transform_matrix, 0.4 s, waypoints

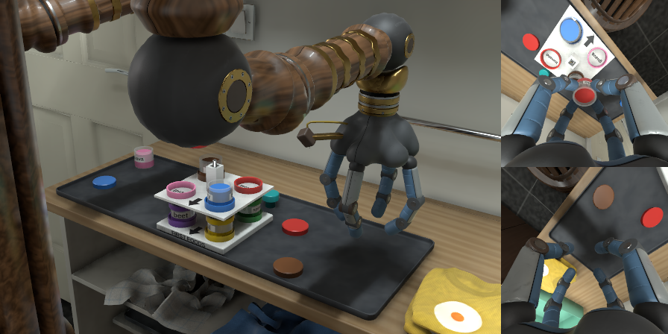R 483 -280 123, 0 0 -100, 100 -8 0, 61, tips 0 -40 179, 41 0 179, 0 41 179, -41 0 179. L 531 88 197, 0 1 -100, -100 10 0, 40, tips 0 30 177, 30 0 178, 0 -30 177, -30 1 177. Base. Camera -342 -539 571, 80 46 -39, 50 -86 1
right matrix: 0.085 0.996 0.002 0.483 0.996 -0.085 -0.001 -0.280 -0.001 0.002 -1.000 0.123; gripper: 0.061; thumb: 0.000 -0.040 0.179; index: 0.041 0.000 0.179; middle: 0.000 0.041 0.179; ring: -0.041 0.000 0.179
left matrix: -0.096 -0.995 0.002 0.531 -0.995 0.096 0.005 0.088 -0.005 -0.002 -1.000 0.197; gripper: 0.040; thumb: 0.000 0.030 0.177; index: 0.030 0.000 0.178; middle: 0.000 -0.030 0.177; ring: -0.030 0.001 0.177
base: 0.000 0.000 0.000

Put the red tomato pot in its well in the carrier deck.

right matrix: 0.085 0.996 0.002 0.483 0.996 -0.085 -0.001 -0.281 -0.001 0.002 -1.000 0.123; gripper: 0.062; index: 0.040 0.000 0.179; middle: 0.000 0.040 0.179; ring: -0.040 0.000 0.179
left matrix: -0.089 -0.996 0.000 0.551 -0.996 0.089 -0.003 -0.001 0.003 0.000 -1.000 0.219; gripper: 0.025; thumb: 0.000 0.018 0.172; index: 0.011 0.000 0.169; middle: 0.000 -0.012 0.169; ring: -0.012 0.000 0.169
